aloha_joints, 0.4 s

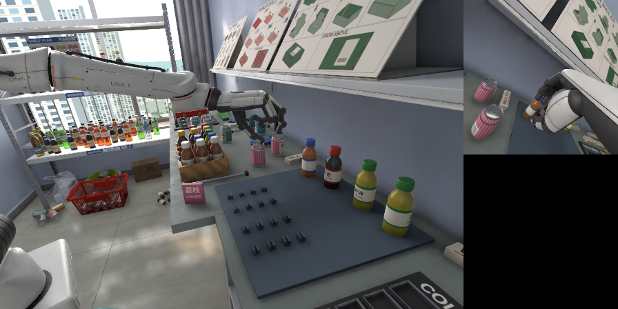R joints 10 13 92 -71 27 65, 791 -203 998, 41 -26 -87, 73 -47 48, 40, tips 21 35 176, 34 97 178, 9 97 178, -14 57 94, -31 55 85. Torso joints 305. Base. Camera 291 -667 1219, 55 74 -39, 78 -63 -8
[0.175, 0.226, 1.608, -1.232, 0.465, 1.134, 0.30, 0.021, 0.035, 0.176, 0.034, 0.097, 0.178, 0.009, 0.097, 0.178, -0.014, 0.057, 0.094, -0.031, 0.055, 0.085, 0.305, 0.000, 0.000, 0.000]

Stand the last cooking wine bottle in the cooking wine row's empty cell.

[0.263, 0.359, 1.472, -1.186, 0.382, 1.097, 0.30, 0.022, 0.035, 0.176, 0.034, 0.097, 0.178, 0.009, 0.097, 0.178, -0.014, 0.057, 0.094, -0.030, 0.055, 0.085, 0.305, 0.000, 0.000, 0.000]
